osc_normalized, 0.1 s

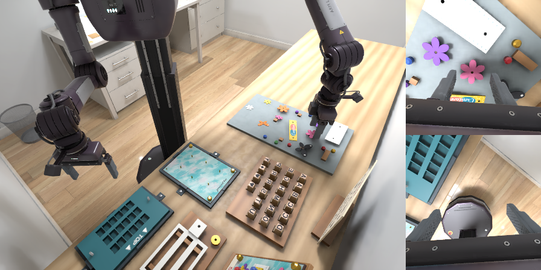R 502 -103 109, 0 0 -100, 0 -100 0, 110. L 294 625 50, 1 0 -100, 99 -16 1, 57. Base. Camera 876 243 646, -69 -4 -72, 0 100 -5

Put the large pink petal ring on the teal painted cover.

[0.000, 0.000, 0.000, 0.000, 0.000, 0.000, -1.00, 0.000, 0.000, 0.000, 0.000, 0.000, 0.000, -0.03, 0.000, 0.000, 0.000]
